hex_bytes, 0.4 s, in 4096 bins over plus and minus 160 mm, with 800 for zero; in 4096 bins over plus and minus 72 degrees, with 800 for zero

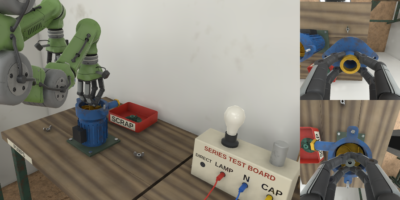R -201 402 915, 0 100 0, -57 0 -82, 0, tips 19 -3 145, 18 4 146, -18 3 145, -18 -4 146. L -359 347 1068, 2 100 -1, -75 2 66, 18, tips 20 17 146, 18 -18 146, -18 -16 146, -18 17 145. Base. Camera 576, 1 39 92, 100 -4 0

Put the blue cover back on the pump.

8047F98097FF801DB3FFF8008008008008008008008008008008008008038017FB7FD801800F888008008008068008008007FF800800800800800800800
